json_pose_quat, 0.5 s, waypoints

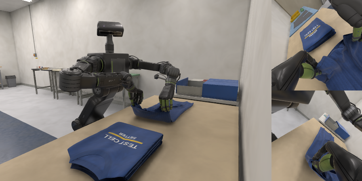R 283 -71 911, -1 11 -99, 0 99 11, 0, tips 15 35 125, 21 48 125, 8 49 127, -13 47 122, -28 49 109. L 485 -63 909, 0 12 -99, 1 99 12, 1, tips 15 -37 126, 21 -52 126, 3 -52 126, -13 -47 122, -27 -49 109. Base. Camera 814 -888 1202, -53 82 -21, 84 54 0
{"right": {"position": [0.283, -0.071, 0.911], "rotation": [0.007, 0.000, -0.998, -0.056], "gripper": 0.000, "thumb": [0.015, 0.035, 0.125], "index": [0.021, 0.048, 0.125], "middle": [0.008, 0.049, 0.127], "ring": [-0.013, 0.047, 0.122], "little": [-0.028, 0.049, 0.109]}, "left": {"position": [0.485, -0.063, 0.909], "rotation": [0.001, -0.003, -0.998, -0.058], "gripper": 0.001, "thumb": [0.015, -0.037, 0.126], "index": [0.021, -0.052, 0.126], "middle": [0.003, -0.052, 0.126], "ring": [-0.013, -0.047, 0.122], "little": [-0.027, -0.049, 0.109]}, "base": [0.000, 0.000, 0.000]}

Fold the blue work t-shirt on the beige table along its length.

{"right": {"position": [0.285, -0.026, 0.962], "rotation": [0.007, -0.001, -1.000, -0.028], "thumb": [0.019, 0.068, 0.109], "index": [0.018, 0.031, 0.116], "middle": [0.005, 0.037, 0.120], "ring": [-0.013, 0.048, 0.122]}, "left": {"position": [0.488, -0.019, 0.961], "rotation": [0.002, -0.002, -1.000, -0.029], "gripper": 0.000, "thumb": [0.019, -0.077, 0.107], "index": [0.019, -0.031, 0.117], "middle": [0.005, -0.041, 0.121], "ring": [-0.013, -0.046, 0.122], "little": [-0.027, -0.050, 0.109]}}
